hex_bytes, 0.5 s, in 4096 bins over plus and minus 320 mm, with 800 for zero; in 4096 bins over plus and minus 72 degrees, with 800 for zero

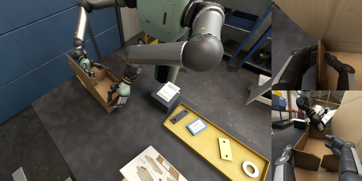R -261 546 515, 71 8 -70, -67 -26 -70, 90, tips 0 -77 144, 23 30 147, 0 31 147, -23 52 146. L -152 582 312, -53 67 -52, -70 1 72, 18, tips 0 30 144, 23 -5 146, 0 -5 145, -23 -5 146. Base. Camera 632, -4 82 57, 100 5 0

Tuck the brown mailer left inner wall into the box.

8017FF8028008008004EB8008008008008008008008008008008008007EF802806800800800FCB800800800800800800800800800800800800800801801
